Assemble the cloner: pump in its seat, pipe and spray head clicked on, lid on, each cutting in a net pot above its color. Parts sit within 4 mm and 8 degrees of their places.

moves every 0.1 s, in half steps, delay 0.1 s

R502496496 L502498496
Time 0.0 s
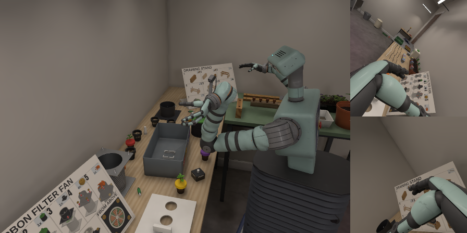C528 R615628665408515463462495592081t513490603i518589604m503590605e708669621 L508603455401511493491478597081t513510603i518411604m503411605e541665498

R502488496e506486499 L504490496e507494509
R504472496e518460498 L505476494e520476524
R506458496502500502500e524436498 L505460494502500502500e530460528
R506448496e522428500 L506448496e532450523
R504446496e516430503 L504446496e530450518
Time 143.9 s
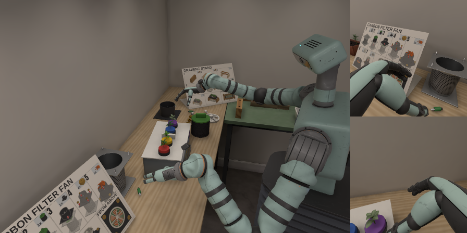C528 R510646577449571452432501574081t513491604i518585605m503587605e620638576 L483658435461565565586500551063t513499605i520423605m505423606e566675379

R511476515
R507486508
R504494502
hold
hold
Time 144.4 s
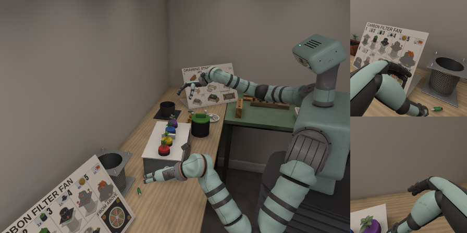C528 R513640581449571452432501574081t513491604i518585605m503587605e621635578 L483658435461565565586500551063t513499605i520423605m505423606e566675379

hold
hold
hold
hold
hold
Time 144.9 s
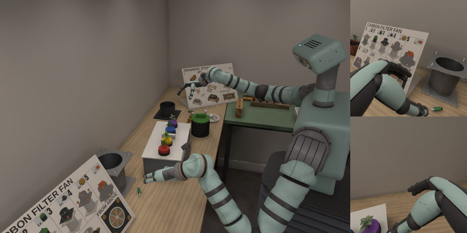C528 R513640581449571452432501574081t513491604i518585605m503587605e621635578 L483658435461565565586500551063t513499605i520423605m505423606e566675379

hold
hold
hold
hold
hold
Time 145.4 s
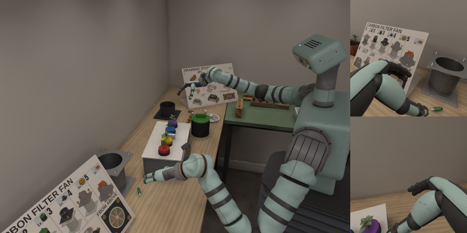C528 R513640581449571452432501574081t513491604i518585605m503587605e621635578 L483658435461565565586500551063t513499605i520423605m505423606e566675379

done
